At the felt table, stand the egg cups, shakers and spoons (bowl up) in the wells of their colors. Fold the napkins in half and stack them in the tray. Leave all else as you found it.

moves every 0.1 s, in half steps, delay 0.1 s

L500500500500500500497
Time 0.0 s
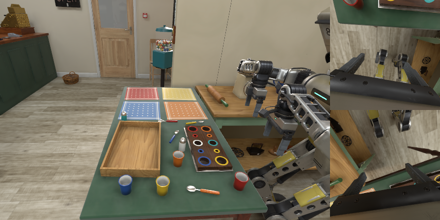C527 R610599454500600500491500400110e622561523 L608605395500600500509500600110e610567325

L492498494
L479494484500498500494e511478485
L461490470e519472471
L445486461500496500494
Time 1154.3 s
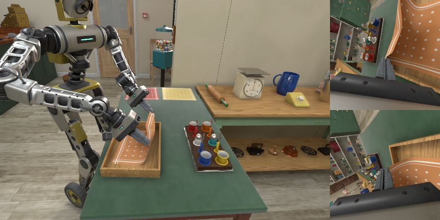C527 R486603388575566498434575501001e375549386 L486603446569560460434575501002e443593537

hold
L500500500
hold
R503500499 L502500501
R507500499 L504500500
R512500498502498501500 L510500498500498500500
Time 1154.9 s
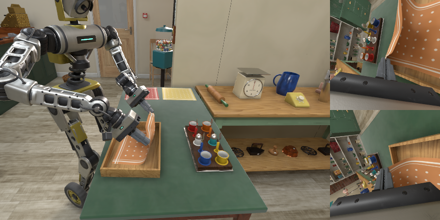C527 R486603388575566498434575501001e375549386 L486603446569560460434575501002e443593537

R517502496 L512502497502496501500
R521502496500496500500e520494504 L514502497
R520502498e524494504 L514502497500496500500
R520500498500498500500 L514500497
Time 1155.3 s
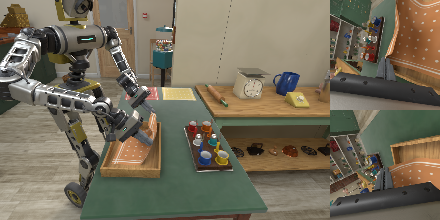C527 R489604387575566500434575500001e378549387 L488604446570561462434575500002e443592535

R519500497500498500500 L512500498500498500500
R515500496500498500500 L511502500500498500500
R512500498500498500500 L507502499
L505500498
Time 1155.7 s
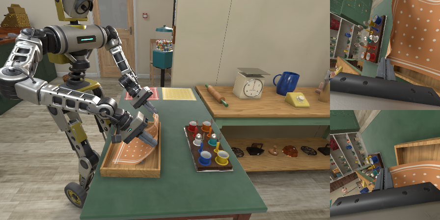C527 R493604387575566501434575499001e382549388 L491604445571561463434575499002e444592534

R503500499
hold
hold
hold
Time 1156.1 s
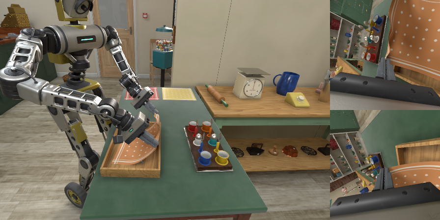C527 R494604386575566501434575499001e383549388 L492604445571560463435576498002e444591534

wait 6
L500500500499498502500
R504500502500496500500 L498500499499496502500
R508498501500494500500 L497498501502494501500
R513498501499492502500 L496498500502492501500
R513498501499492502500 L496498498500492500500
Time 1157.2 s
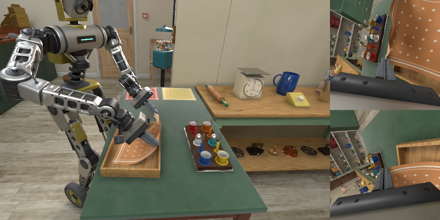C527 R495604387575566503434575497001e384549388 L492604445571561465434575497002e444591533

R511498500500494500500 L498498499500494500500
R508500501500496500500 L498498499500496500500
hold
L500500500500498500500
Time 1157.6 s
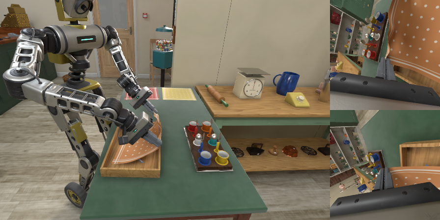C527 R497603387575566507434575494001e387550390 L491603445573561469434575494002e443591531

hold
hold
hold
hold
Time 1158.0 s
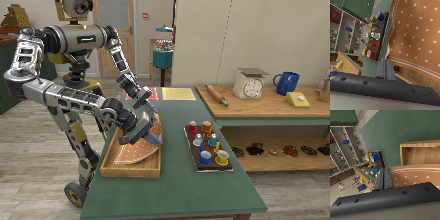C527 R497603387575566507434575494001e387550390 L491603445573561469434575493002e443591531

hold
hold
hold
hold
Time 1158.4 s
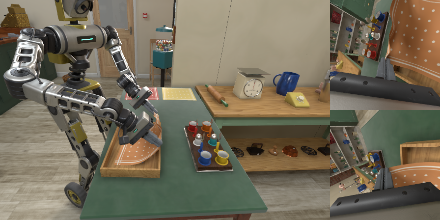C527 R497603387575566507434575494001e387550390 L491603445573561469434575493002e443591531

R494500499 L496500500499502502500
R487498501500502500500 L491498500499504502500
R476498500500504500500 L486498503500504500500
R471496501500506500500 L483498504500506500500
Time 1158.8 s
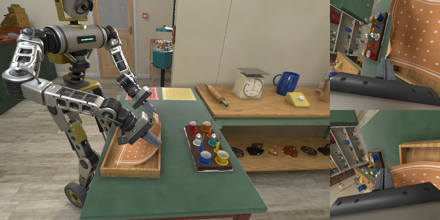C527 R496603387575566506434575494001e385549389 L490603445572561468434575494002e442591531

R469498502501506503500 L483498504499508502500
R469498502501506503500 L482496501499508502500
R469498502499506502500 L482498501499506502500
R467500501499506502500 L480500502501506503500
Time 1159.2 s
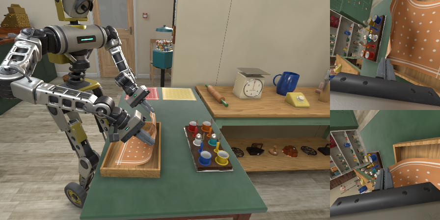C527 R490603387574567503433574497001e379548386 L487603446570562464433574497002e442592533

R467500501501506503500 L480500502501506503500
R467500501501506503500 L480502502501506503500
R468502504501506503500 L479502504499506502500
R468504504500506504500 L479504504498506504500e500502511
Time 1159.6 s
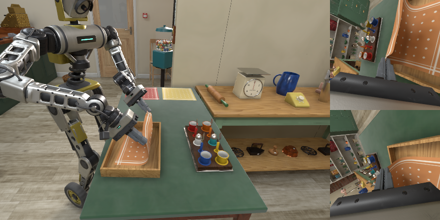C527 R483602387573568499432573501001e372547385 L482603446568563462432573500002e441593535

R468506504500504504500 L478506501500504504500
R467506501500504504500 L478506501500504504500
R467510501500504504500 L475508502500504504500
R468510504500504504500 L477510503500504504500
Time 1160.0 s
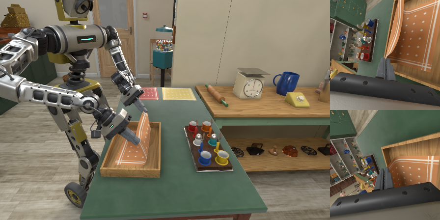C527 R476603388572570497430572503001e367546384 L478604447565564459431572502002e440594537

R468512504500504504500 L475512502502504505500
R469514502499504506500 L475514502501504507500
R471518502501502507500 L475516502499504506500
R472518503501502507500 L478518501499502506500
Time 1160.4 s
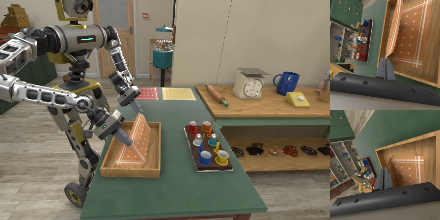C527 R468606388569572494428569505001e362546383 L472606447561567457428569505002e438595538

R473520501500502509500 L476520500501502507500
R473522501500500509500 L476522500500502509500
R473524501501500507500 L478524501500500509500
R475524502501502507500 L478524501500500509500
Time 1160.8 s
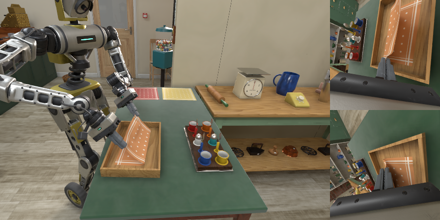C527 R463610389564576494424565507001e359546383 L467610448557570456424565506002e435597539

R478526501500502509500 L476524500500502509500
R478528499500500509500 L478526501500502509500
R480528500500500509500 L480530500501500507500
R480528500500500509500 L482530501501500507500
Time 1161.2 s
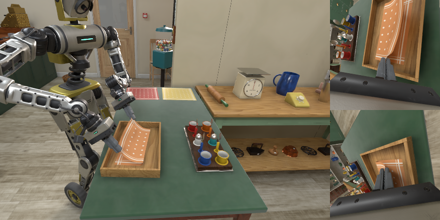C527 R458616389560580494420560507001e358546383 L462616448552574456420560507002e432598540

R484530502499500506500e500500500 L483530499501500507500
R485530500500500504500e504500500 L485530500501500507500
R489526500500500504500 L487526501499500506500
R491522500500500504500 L491522500500500504500
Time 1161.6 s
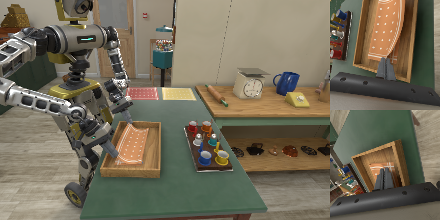C527 R454622389556583494418556507001e358547384 L458622448548576457418556507002e430599541

R494518499 L496518500
R496512498501500503500 L496512500499500502500
R498506499 L497506501
hold
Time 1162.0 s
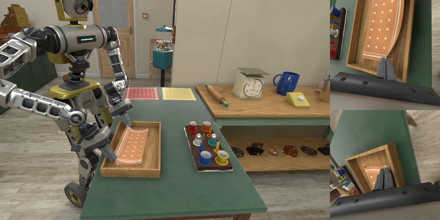C527 R452626389554584495416554508001e359548384 L457626448547577457416554507002e429599542

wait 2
L502502501
R504502502500500500508 L504502500500500500510
R506502501 L507500499500500500507
R509500500500500500507 L507498499500500500511
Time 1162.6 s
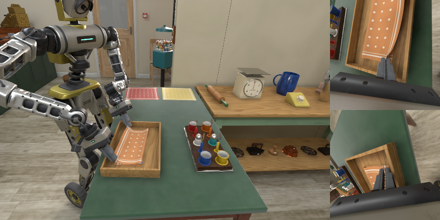C527 R452626389554584495416554508009e359548384 L457627448546577457416554507005e429599542

R510496498 L509498500
R507498499500500500504 L509496500500500500505
R506498496
R502498494 L502496501
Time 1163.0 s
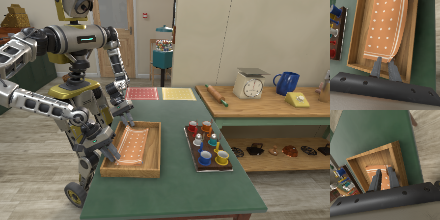C527 R454626389554584495416554508020e360548384 L459626448546577457416554507020e430599542

R500498491 L498498504
R497498488 L497498507
R495498487 L494500508
R493498486 L494498508
